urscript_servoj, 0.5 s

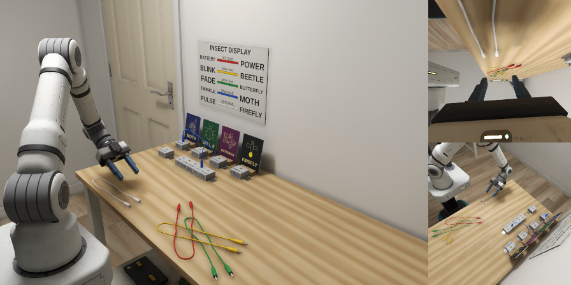R joints -50 43 106 -36 82 -22, 412 213 915, 5 -84 -54, 100 6 0, 55. Torso joints 492. Base. Camera -136 -766 1465, 65 66 -37, 71 -71 -1
servoj([-0.8663, 0.7434, 1.8451, -0.6294, 1.4257, -0.3793])
rq_move(128)
set_torso([0.492])
set_base([0.000, 0.000, 0.0000])

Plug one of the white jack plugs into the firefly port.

servoj([-0.8260, 0.8112, 1.8816, -0.6451, 1.3419, -0.3283])
rq_move(193)
